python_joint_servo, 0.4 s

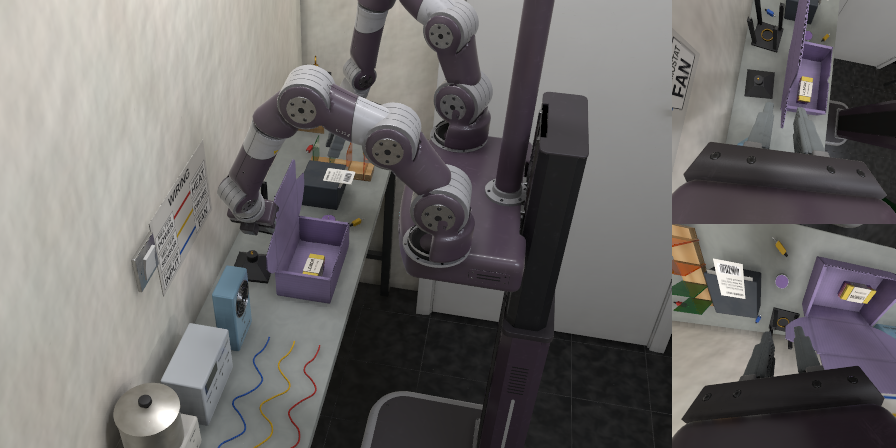R joints 18 16 28 126 -56 -9 18, 374 -261 256, 28 4 -96, -35 94 -6, 30. L joints 2 37 18 100 59 42 37, 455 71 261, 0 -57 -82, -100 0 -1, 30. Torso joints 866. Base. Camera -9 1342 1382, 18 -75 -64, -97 -23 0
right.servo_j([0.315, 0.283, 0.484, 2.199, -0.974, -0.150, 0.306])
right.gripper.move(0.030)
left.servo_j([0.026, 0.653, 0.315, 1.743, 1.022, 0.739, 0.654])
left.gripper.move(0.030)
torso.move(0.866)
base.move(0.000, 0.000, 0.000)

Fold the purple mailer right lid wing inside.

right.servo_j([0.521, 0.523, 0.291, 2.199, -1.393, -0.475, 0.390])
left.servo_j([0.027, 0.644, 0.336, 1.731, 1.021, 0.738, 0.654])
torso.move(0.867)
